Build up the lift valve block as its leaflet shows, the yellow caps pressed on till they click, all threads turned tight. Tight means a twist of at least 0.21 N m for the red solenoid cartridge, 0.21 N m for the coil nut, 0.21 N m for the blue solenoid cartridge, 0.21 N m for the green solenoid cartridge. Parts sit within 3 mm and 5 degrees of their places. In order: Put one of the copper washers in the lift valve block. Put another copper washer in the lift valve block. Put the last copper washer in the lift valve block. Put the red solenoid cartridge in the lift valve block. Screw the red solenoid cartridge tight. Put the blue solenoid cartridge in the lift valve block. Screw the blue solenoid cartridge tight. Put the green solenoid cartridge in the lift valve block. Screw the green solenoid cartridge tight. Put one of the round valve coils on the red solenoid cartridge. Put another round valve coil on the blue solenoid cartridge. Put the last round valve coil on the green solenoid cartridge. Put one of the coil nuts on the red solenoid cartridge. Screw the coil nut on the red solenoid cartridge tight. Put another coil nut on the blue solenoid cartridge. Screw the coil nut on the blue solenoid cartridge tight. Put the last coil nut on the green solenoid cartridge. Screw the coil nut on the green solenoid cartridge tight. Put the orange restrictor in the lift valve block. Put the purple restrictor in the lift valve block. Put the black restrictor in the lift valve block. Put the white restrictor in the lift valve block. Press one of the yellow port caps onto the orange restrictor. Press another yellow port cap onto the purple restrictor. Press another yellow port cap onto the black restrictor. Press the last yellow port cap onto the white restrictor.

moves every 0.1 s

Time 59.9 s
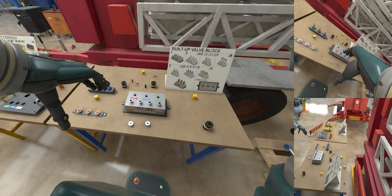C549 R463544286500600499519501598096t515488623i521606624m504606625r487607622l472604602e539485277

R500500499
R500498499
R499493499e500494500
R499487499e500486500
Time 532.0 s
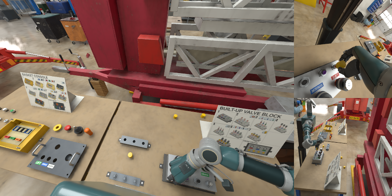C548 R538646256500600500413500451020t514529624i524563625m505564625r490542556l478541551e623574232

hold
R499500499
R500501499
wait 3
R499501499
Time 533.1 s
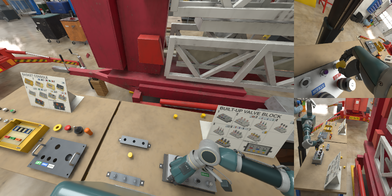C548 R538650256499600500413499451020t514529624i524563625m505564625r490542556l478541551e623575232

R498511500
R499510499
R499509499
R498508499
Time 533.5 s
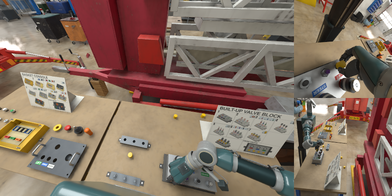C548 R538654256499600500413499451020t514529624i524563625m505564625r490542556l478541551e623577233

R498508499
R499507499
R499508500
hold
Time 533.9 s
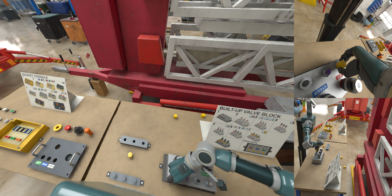C548 R538656256499600500413499451019t514528624i524562625m505563625r490542556l478541551e622578233

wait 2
Rt501510498i499495499m500496499
R499504500t500499500i500499500m500499500
R499503500i500501500m500501500
R499500500t500499500i500502500m500502500
R499492499t500499500i500502500m500503500
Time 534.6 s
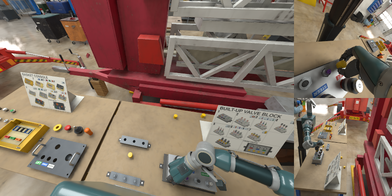C548 R538656256499600500413499451023t514526625i524564625m505564625r490542556l478541551e622578233

R497482500t500498500i500502500m500503500
R489470503t500494500i500508500m500507500r500500503l500500502
R479463507r500499504l500499503
R464472513t501497500m501505501r500497505l501498506
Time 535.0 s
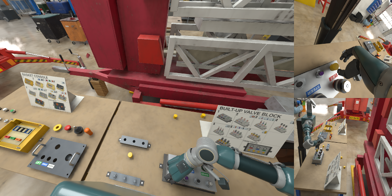C548 R534644258499600500413499451035t514521625i524571625m505571625r490542559l478541553e622577236

R452487519r500499505l500499504e478528551
R446500522r500500504l500500503
R445508522500500499500r500501503l500500502
R446513521r500500502
